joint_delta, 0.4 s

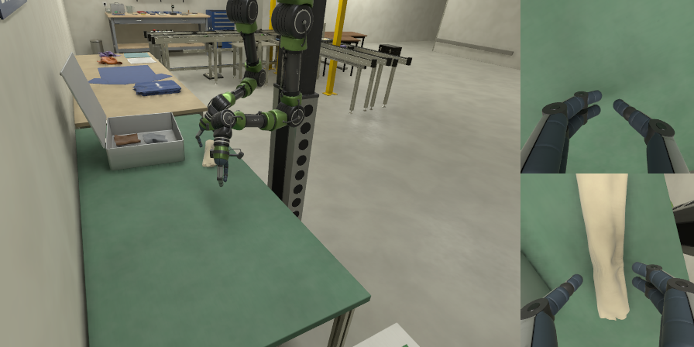R joints -33 -29 114 -35 -65 -115, 301 -143 61, -2 0 -100, -92 39 2, 69, tips 0 -44 146, 12 43 147, -12 43 147. L joints 9 -11 114 -31 -76 -129, 419 332 137, 0 0 -100, 50 87 0, 16, tips 0 17 146, 12 -16 147, -12 -16 147. Torso joints 758. Base. Camera 812 1345 817, -42 -75 -51, -88 46 4

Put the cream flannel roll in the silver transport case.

R500507461492525520501t500500500i500500500m500500500 L500500500500500500501t500500500i500500500m500500500 B500500500
